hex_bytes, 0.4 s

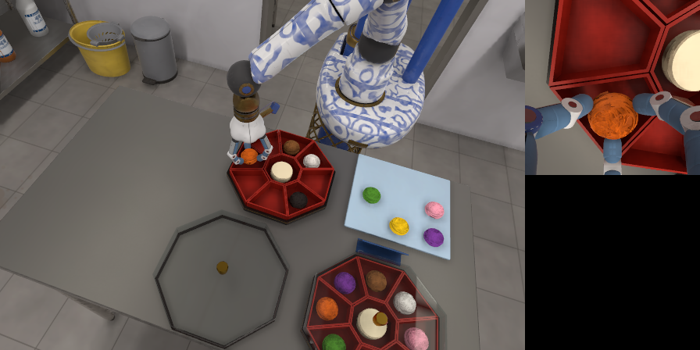R 14 705 546, 8 100 -2, 18 -3 -98, 43, tips 0 -29 147, 25 15 146, -26 15 146. Base. Camera 757, 6 83 56, 100 -7 0

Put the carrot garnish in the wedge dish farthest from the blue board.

7F18038D17E57E27FECE18008008008128208067E6813805800800800
